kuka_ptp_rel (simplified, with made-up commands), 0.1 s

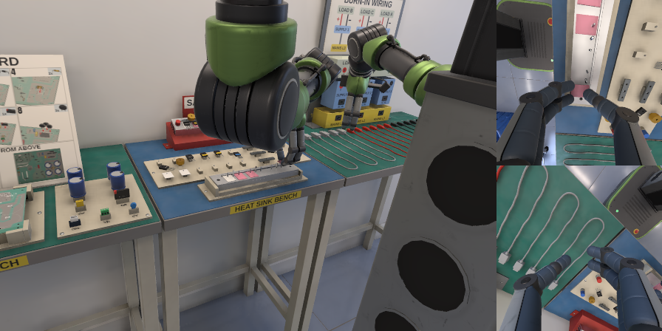R joints 11 -13 116 -22 -70 -145, 420 -329 113, 0 0 -100, -71 71 0, 24, tips 0 -21 145, 12 20 146, -12 20 146. L joints -53 -2 96 -33 -71 -123, 375 -78 60, 0 0 -100, 100 0 0, 12, tips 0 15 146, 12 -15 147, -12 -15 147. Torso joints 732. Base. Camera -227 386 392, 77 -46 -43, -48 -87 7

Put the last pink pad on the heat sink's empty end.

R: GRIP(23.8)
L: PTP_REL {A1 0.00, A2 0.00, A3 -0.26, A4 -0.05, A5 0.22, A6 0.14}
L: GRIP(0.0)
